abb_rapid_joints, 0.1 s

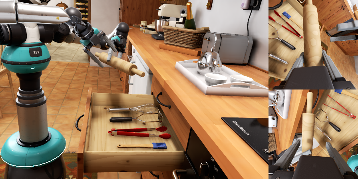R joints 113 23 -101 89 123 -45 74, 463 117 328, 18 68 -71, -19 -68 -71, 80. L joints 42 69 -21 110 108 -74 29, 419 202 282, 35 -67 -65, -18 -73 66, 51. Torso joints 87. Camera 1120 -576 543, -55 76 -35, 79 61 9
T_ROB_R: MoveAbsJ [113.4,23.0,-101.0,88.7,123.0,-45.4,73.8], vmax, fine, tool0;
T_ROB_R: g_MoveTo 80.0;
T_ROB_L: MoveAbsJ [42.2,69.4,-20.6,109.9,108.4,-74.1,29.3], vmax, fine, tool0;
T_ROB_L: g_MoveTo 51.3;
Set_torso [86.6];

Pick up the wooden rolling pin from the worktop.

T_ROB_R: MoveAbsJ [113.5,23.0,-100.9,88.8,123.0,-45.4,73.8], vmax, fine, tool0;
T_ROB_L: MoveAbsJ [41.8,66.2,-22.0,109.8,107.7,-71.7,30.4], vmax, fine, tool0;
T_ROB_L: g_MoveTo 41.3;
